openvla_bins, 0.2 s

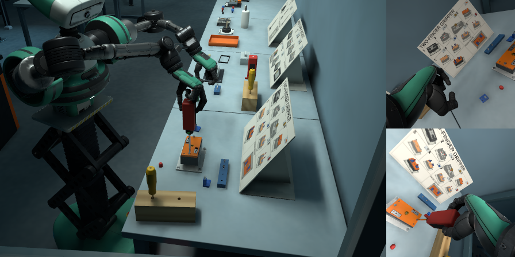R -10 -70 1216, -8 96 28, 99 11 -12, 37, tips 14 18 125, 24 70 125, 6 70 125, -10 43 56, -20 39 54. L 54 -185 1499, 0 84 54, -90 -24 37, 9, tips 18 -30 106, 18 -64 108, 6 -43 74, -10 -40 66, -21 -39 60. Base. Camera 883, 0 -83 -55

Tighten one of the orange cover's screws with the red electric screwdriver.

128 128 127 128 128 128 58 128 128 128 128 128 128 128 128 128 128 128 128 128 128 128 128 128 128 128 128 128 25 128 128 128 128 128 128 128 128 128 128 128 128 128 128 128 128 128 128
